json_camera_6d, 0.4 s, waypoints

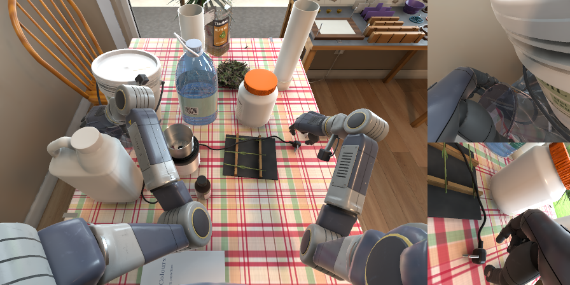R 302 -18 714, 17 37 91, -71 -59 37, 24, tips 15 20 124, 15 74 125, 6 43 74, -10 40 66, -21 40 59. L -322 -39 644, -18 48 86, 96 28 5, 96, tips 15 11 123, 21 -105 124, 4 -103 126, -13 -101 122, -28 -99 105. Base. Head 0 57. Camera 658, 0 -54 -84
{"right": {"position": [0.302, -0.018, 0.714], "rotation": [-0.679, 0.716, -0.164, -0.715, -0.592, 0.372], "gripper": 0.024, "thumb": [0.015, 0.020, 0.124], "index": [0.015, 0.074, 0.125], "middle": [0.006, 0.043, 0.074], "ring": [-0.010, 0.040, 0.066], "little": [-0.021, 0.040, 0.059]}, "left": {"position": [-0.322, -0.039, 0.644], "rotation": [0.210, -0.831, 0.515, 0.960, 0.275, 0.052], "gripper": 0.096, "thumb": [0.015, 0.011, 0.123], "index": [0.021, -0.105, 0.124], "middle": [0.004, -0.103, 0.126], "ring": [-0.013, -0.101, 0.122], "little": [-0.028, -0.099, 0.105]}, "base": [0.000, 0.000, 0.000], "head": [0.001, 1.001]}

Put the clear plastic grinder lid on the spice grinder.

{"right": {"position": [0.302, -0.018, 0.714], "rotation": [-0.679, 0.716, -0.164, -0.715, -0.592, 0.372], "gripper": 0.024, "thumb": [0.015, 0.020, 0.124], "index": [0.015, 0.075, 0.125], "middle": [0.006, 0.043, 0.074], "ring": [-0.010, 0.040, 0.066], "little": [-0.021, 0.040, 0.059]}, "left": {"position": [-0.322, -0.041, 0.641], "rotation": [0.211, -0.831, 0.515, 0.960, 0.275, 0.050], "gripper": 0.085, "thumb": [0.015, -0.030, 0.125], "index": [0.019, -0.085, 0.128], "middle": [0.004, -0.090, 0.126], "ring": [-0.011, -0.094, 0.123], "little": [-0.028, -0.100, 0.105]}, "base": [0.000, 0.000, 0.000], "head": [-0.002, 1.000]}
